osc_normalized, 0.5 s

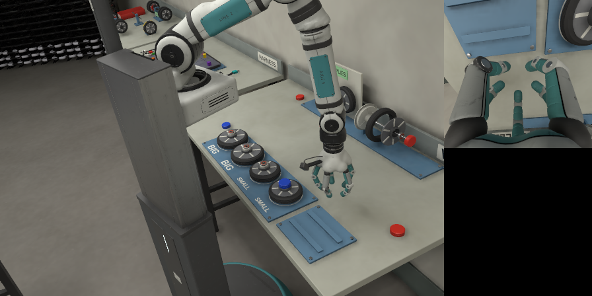R 312 -336 105, 0 1 -100, 97 25 0, 55, tips 0 -35 147, 34 -11 147, 21 29 147, -21 29 147, -34 -11 147. Base. Camera -506 -1010 957, 46 72 -53, 77 -61 -17

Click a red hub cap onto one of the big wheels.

[0.187, -0.722, -0.040, 0.000, 0.000, 0.000, 0.31, 0.000, 0.000, 0.000, 0.000, 0.000, 0.000, 0.000, 0.000, 0.000, 0.000, 0.000, 0.000, 0.000, 0.000, 0.000, 0.000, 0.000, 0.000]
